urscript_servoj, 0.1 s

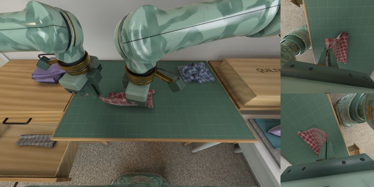R joints 122 14 -95 116 134 -98 54, 374 -1 991, 7 0 -100, -97 22 -6, 2. L joints 116 45 -93 127 134 -107 11, 407 158 989, 6 -2 -100, 96 -26 6, 8. Torso joints 252. Base. Head 0 52. Camera 179 0 1280, 62 0 -78, 0 -100 0
servoj([2.1227, 0.2408, -1.6650, 2.0301, 2.3321, -1.7119, 0.9354]) # right
rq_move(251) # right
servoj([2.0309, 0.7857, -1.6191, 2.2155, 2.3419, -1.8736, 0.1861]) # left
rq_move(236) # left
set_torso([0.252])
set_base([0.000, 0.000, 0.0000])
set_head([0.0017, 0.9006])

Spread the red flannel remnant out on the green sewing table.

servoj([2.1793, 0.2912, -1.6220, 2.0475, 2.4204, -1.7729, 0.8921]) # right
servoj([2.1330, 0.7393, -1.6194, 2.2084, 2.4313, -1.8812, 0.2967]) # left
rq_move(237) # left
set_torso([0.254])
set_base([0.000, 0.000, -0.0002])
set_head([0.0017, 0.9019])
